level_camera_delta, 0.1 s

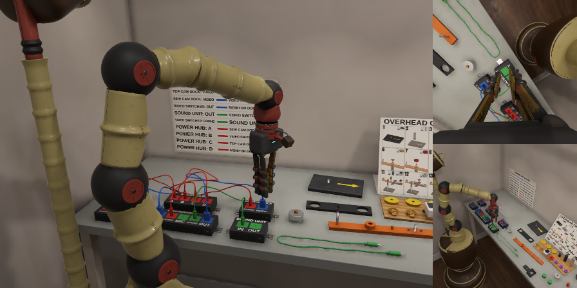R 126 487 990, -1 100 1, -77 0 -64, 21. Base. Camera 1489, -1 33 94, 100 4 0

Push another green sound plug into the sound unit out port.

R551501487500489499500
